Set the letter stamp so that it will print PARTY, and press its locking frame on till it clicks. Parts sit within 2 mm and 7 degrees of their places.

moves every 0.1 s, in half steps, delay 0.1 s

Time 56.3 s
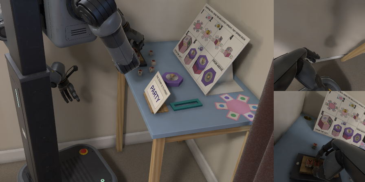C535 R509697625500598519600501493016t517524623i525568625m506544568r487541560e498661529 L430773614553581475540451423096t517513622i529394623m506393625r482393621e368654574

R506460468499478502500m500500505r500499505e534502462
R512472441498458503500m500499504
R514484423498448506500m500500503
R513490418500446507500
R511494419503444507500m500500501r500500501e550484375
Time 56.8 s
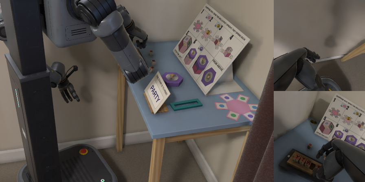C535 R511689612492598517597504524017t517523623i526569625m506544574r487540566e507662515 L430773614553581475540451423096t517513622i529394623m506393625r482393621e368654574

R512496422503444507500
R513496420505444508500
R511500419506444509500
R512512422508446510500
R510522428508452510500
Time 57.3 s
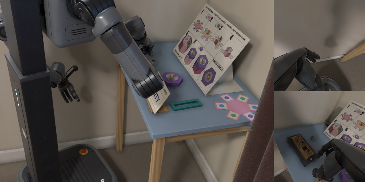C535 R513688591479597513571506570017t517523623i526569625m506544575r487540567e517654480 L430773614553581475540451423096t517513622i529394623m506393625r482393621e368654574

R511526443507462507500e516436423
R509524460506474506500
R506516480502486504500
R502506494
hold
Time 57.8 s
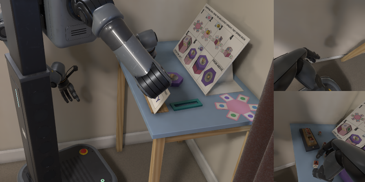C535 R515693579471595511550505586017t517523623i526569625m506544575r487540567e520640462 L430773614552581475540451423096t517513622i529394623m506393625r482393621e368654574

hold
R507516512
R513532520500502500500
R512536522
R507532514500502500500
R503528507
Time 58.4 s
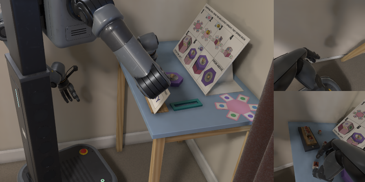C535 R517698583471595511551506586017t517523623i526569625m506544575r487540567e520643466 L430773614552581475540451423096t517513622i529394623m506393625r482393621e368654574

R500524500
R500514500
hold
R500500500
hold
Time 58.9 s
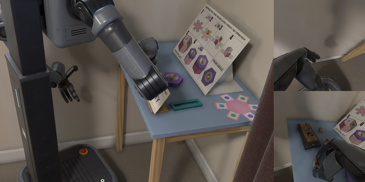C535 R517703584471595511551506586017t517523623i526569625m506544575r487540567e519646467 L430773614552581475540451423096t517513622i529394623m506393625r482393621e368654574

Rt500502500i500497500
Rt500504500i499495500
Rt500504500i499495500
Rt500504500i499494500
Rt500503500i499494500
Rt500503501i499494500
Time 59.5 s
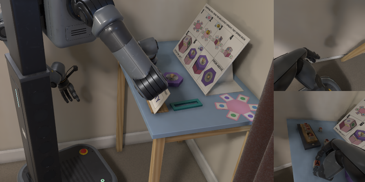C535 R517703583471595511552506586010t517527623i525563625m506544575r487540567e519646467 L430773614553581475540451423096t517513622i529394623m506393625r482393621e368654574

Rt500503500i499494499
Rt500505500i499494500
Rt501503499i500496499
Rt501507498i499493497m500500498r500501498
Rt501511497i499490495m500500497r500500497
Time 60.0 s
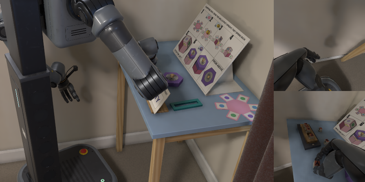C535 R517703583471595511552506586005t516529624i524557626m506544575r487540567e519645467 L430773614553581475540451423096t517513622i529394623m506393625r482393621e368654574

Rm500500497r500500497
R500496500t502512497i499490496m500500497r500500497
R500478500m500500497r500500497
R500456504500502500500m500500497r500500497
R497442515499514497500m500500497r500500497
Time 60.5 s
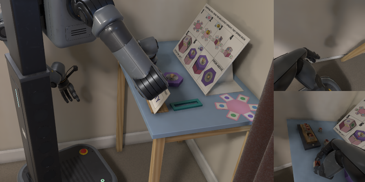C535 R517702583471595511552506585003t515530623i524557625m506544570r487540562e519645466 L430773614552581475540451423096t517513622i529394623m506393625r482393621e368654574

R496438528498528496500
R492448542496544495500t503511497m500500497r500501497
R489464555497554493500e476558578
R487482558499558494500m500500497e469558592
R487494558500558496500m500501498r500501499
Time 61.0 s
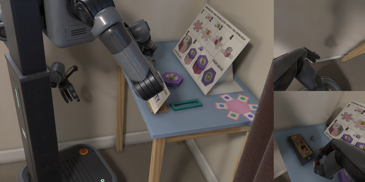C535 R516688592478596517575505566003t515531623i524557625m506544566r487541558e517653477 L430773614552581475540451423096t517513622i529394623m506393625r482393621e368654574

R487500558499558497500
R487502558501560498500
R488508556503558499500
R487516553504554500500e455516588
R489520543504544500500
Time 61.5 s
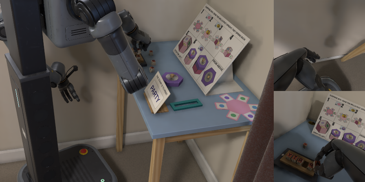C535 R513688608491596527598504518004t515531623i524557625m506545564r487542557e505665503 L430773614552581475540451423096t517513622i529394623m506393625r482393621e368654574

R492522531504530500500
R496516514502516501500
hold
hold
hold
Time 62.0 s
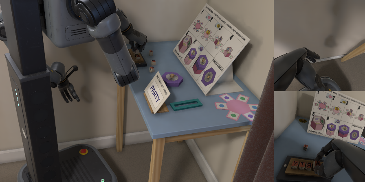C535 R512692615497595531600505493004t515531623i524557625m506545564r487542557e499666514 L430773614553581475540451423096t517513622i529394623m506393625r482393621e368654574

Rt504511497m500500499r500501499
R500502500
R502506501500502500500
R502510501500504500500
R502510501500504500500
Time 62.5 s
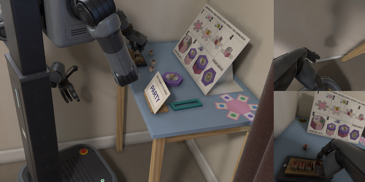C535 R512692615497595531600505493004t516531623i524557625m506545563r486543556e498666514 L430773614553581475540451423096t517513622i529394623m506393625r482393621e368654574

R502508501500504500500
R502508501500504500500
R500508500
R500508500
R500508500
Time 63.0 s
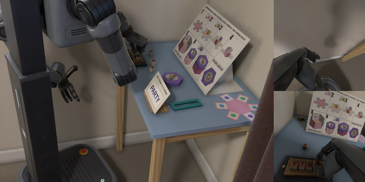C535 R512695615498595531599505489004t516531623i524557625m506545563r486543556e497666514 L430773614552581475540451423096t517513622i529394623m506393625r482393621e368654574

R500508500
R500508500
R500508500
R501508498
R501508498
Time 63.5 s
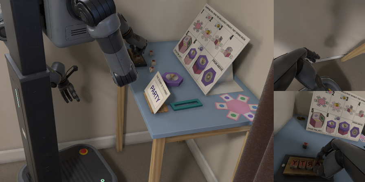C535 R513697615498595531599505489004t516531623i524557625m506545563r486543556e497666514 L430773614553581475540451423096t517513622i529394623m506393625r482393621e368654574

R500510500
hold
R502496501
hold
hold
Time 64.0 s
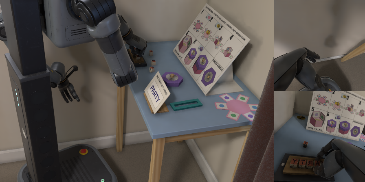C535 R513698615498595531599505489004t516530623i524557625m506545563r486543556e497667514 L430773614553581475540451423096t517513622i529394623m506393625r482393621e368654574

hold
R500500500
hold
hold
R500504500
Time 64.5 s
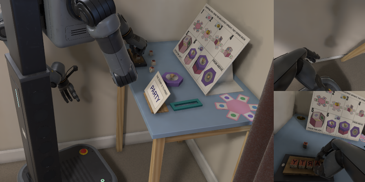C535 R512698615498595531599505489004t516530623i524557625m506545563r486543556e497667514 L430773614553581475540451423096t517513622i529394623m506393625r482393621e368654574

hold
R498502499
hold
hold
Ri499490497
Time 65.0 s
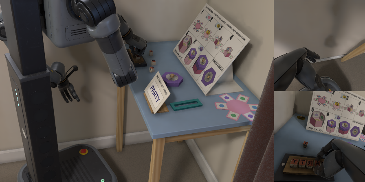C535 R512698615498595531599505489004t516531623i524557625m506545563r486543556e497667514 L430773614552581475540451423096t517513622i529394623m506393625r482393621e368654574

Rt503507499i500497500m500500501
Rt501492502i501514503m500500503r500499502
Rt500472502i503528502m500500506r500499505
Rt499465500i504542498m500500506r500498507
Rt500469498m500500506r500498508
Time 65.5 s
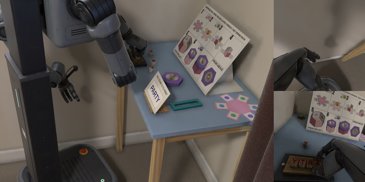C535 R512698615498595531599505489020t517522625i526571628m506545566r487542558e497667514 L430773614553581475540451423096t517513622i529394623m506393625r482393621e368654574

Ri502520496m500500505r500499506
Rt500489497m500499505
hold
hold
R503476499t500510501i500495501
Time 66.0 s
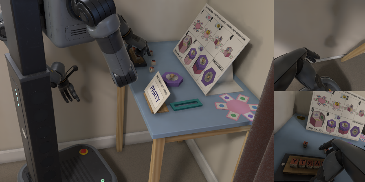C535 R512698615498595531599505489069t517489622i529606624m506544575r487541567e497667514 L430773614553581475540451423096t517513622i529394623m506393625r482393621e368654574

R506452494500496500500t500516500i499489501
R526448474497482498500t500517495i499488501
R550458449494468494500t500514488i499488496e553488436
R564468434494460494500t500506493i499488490e562480411
R570476428494456494500t500504493i499493492e559472400
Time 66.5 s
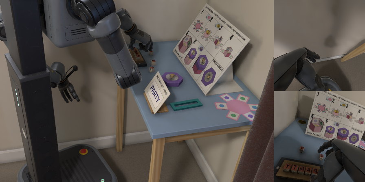C535 R518688609497596528600503502043t517508617i528591624m506544575r487541567e503665507 L430773614553581475540450423096t517513622i529394623m506393625r482393621e368654574

R570480428493454496500t500502497i500496493e554464394
R568480427493452496500t500502499i500499500e548452393
R566480426493452496500t500505500i500495500m500500498r500500498e540442393
R564484422494452498500t500501500i500499500m500500499r500499500e535430394
R557490418494450501500t500503499i500497498m500500499r500500499e527420396
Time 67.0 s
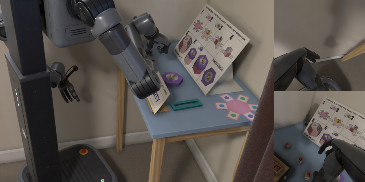C535 R536683589491598520590499544033t517513612i527581616m506544575r487541566e516654479 L430773614553581475540451423096t517513622i529394623m506393625r482393621e368654574

R554494416494450501500t500504499i500495498m500500497r500500497e521406397
R551500414496448502500t500505499r500500497
R549502413498448503500t500496500i500503498m500500502r500500502
R549502413497448505500
R550502411496448507500
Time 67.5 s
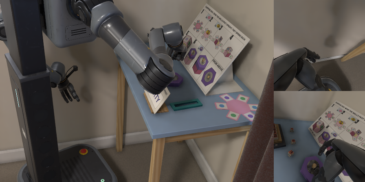C535 R549682566484598509559502581026t517517611i527576613m506543572r487540564e521628454 L430773614553581475540451423096t517513622i529394623m506393625r482393621e368654574

R552502412497450508500
R549504413499450509500
R541514414498450511500
R534528415500450512500
R523544420500454512500
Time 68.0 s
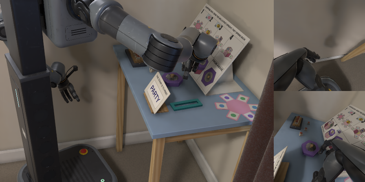C535 R562683542477597497516507599034t517512611i527581612m506544575r487540567e524609448 L430773614553581475540451423096t517513622i529394623m506393625r482393621e368654574

R513556428500460512500
R506552442498470511500
R503540459497478508500
R500522478498488503500
R500508493
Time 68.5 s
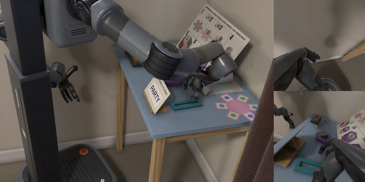C535 R566695524472595489483506598034t517512611i527581612m506544575r487540567e525617451 L430773614552581475540451423096t517513622i529394623m506393625r482393621e368654574

hold
hold
R497518505
R495536508
R495542511
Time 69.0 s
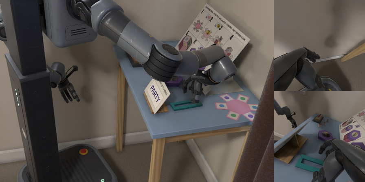C535 R565699524471595488481507598034t517512611i527581612m506544575r487540567e525618452 L430773614553581475540451423096t517513622i529394623m506393625r482393621e368654574

R498538511
R497532505
R497526501
R500520500
R500518500
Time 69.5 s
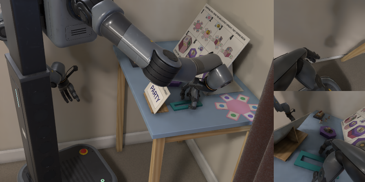C535 R565707526471595488481507598034t517512611i527581612m506544575r487540567e525624455 L430773614552581475540451423096t517513622i529394623m506393625r482393621e368654574

R500512500
hold
Ri500500501
hold
Rt500503497i500497498
Rt500505497i500495498
Ri500495498
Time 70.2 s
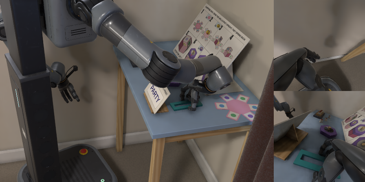C535 R565709526471595488481506598033t517512611i527580612m506544575r487540567e525626456 L430773614553581475540451423096t517513622i529394623m506393625r482393621e368654574

Rt500504499i500496499
Rt500501499i500499499
Rt500503499i500497499m500500499r500500499
Rt501506499i500494498m500500497r500500497
Rt501508499i500492498
Rm500500497r500500497
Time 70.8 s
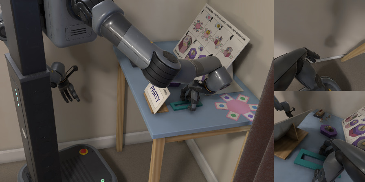C535 R565709526471595488481507598025t517517608i526574609m506544573r487541565e525626456 L430773614552581475540451423096t517513622i529394623m506393625r482393621e368654574

R500494500t500509499i499492498m500500497r500500497
R499488502t501509498m500500497r500500497
R501472506500502500500m500500497r500500497
R504456512500504500500m500500497r500500497
R507442530499512497500
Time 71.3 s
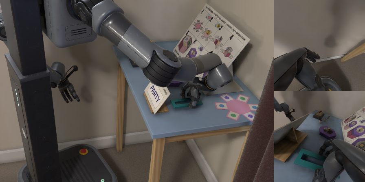C535 R565707526471595488482507598024t517518608i526574609m506544569r487541561e525624455 L430773614552581475540451423096t517513622i529394623m506393625r482393621e368654574

R507436548500520496500m500500497r500501498
R506436556500524496500
R502440560500526496500
R486456570500532493500m500501498r500501499
R471472579501538491500
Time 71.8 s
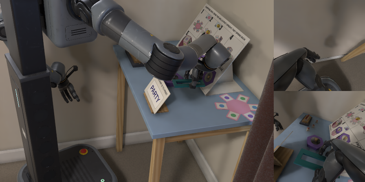C535 R566690539473596493500507600024t517518608i526574609m506544565r487542558e526618453 L430773614552581475540451423096t517513622i529394623m506393625r482393621e368654574

R460482584502542494500
R458486584502544494500
R455488585502544494500
R452490586503542495500
R449494584503542495500
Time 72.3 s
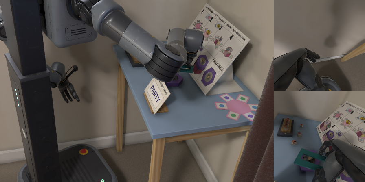C535 R555684563478597504541506591025t517518608i526574609m506545564r487542557e527620454 L430773614552581475540451423096t517513622i529394623m506393625r482393621e368654574

R444498580503542495500
R439504577504542498500
R436508573503542499500
R436508573503540499500
R435508575503540499500
